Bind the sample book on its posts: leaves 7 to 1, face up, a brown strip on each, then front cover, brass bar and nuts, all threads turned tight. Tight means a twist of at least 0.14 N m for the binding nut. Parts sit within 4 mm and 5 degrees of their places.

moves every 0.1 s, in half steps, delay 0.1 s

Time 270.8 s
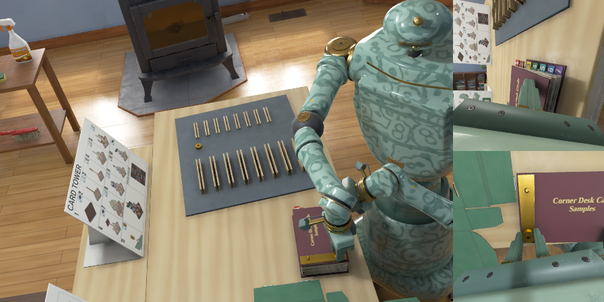C543 R529797450500600500488500599022e518742522 L524799492421561513560580490000e629796464

R502502501498612499500
R502502501498612499500
R503500499497612501500
R503500499497612501500e497480501
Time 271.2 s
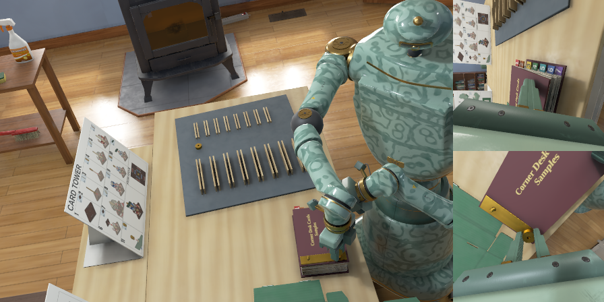C543 R529797450500600500576500565022e518739522 L524799492421561513560580490000e630796464

R503500499498612499500
R503500499498614499500
R503500499497612501500
R501500498498612499500e500480500
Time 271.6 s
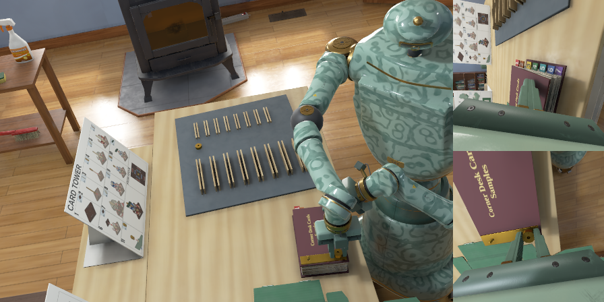C543 R529797450500600500600500495022e518736522 L524799492421561513560580490000e630796464

R501500498498612499500
R501500498497614501500
R501500498497612501500
R501500498496612498500e504476497
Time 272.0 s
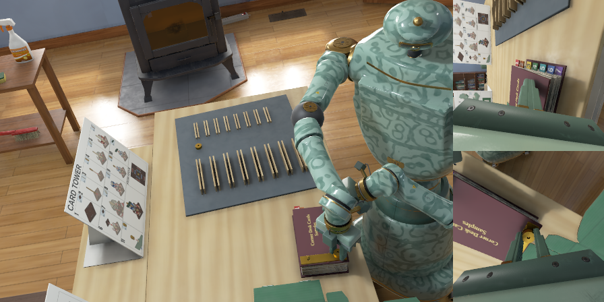C543 R529797450500600500552500415022e518732521 L524799492421561513560580490000e629796464

R501500498496612498500
R501500498497612501500
R501500498497604501500
R501500498497564501500
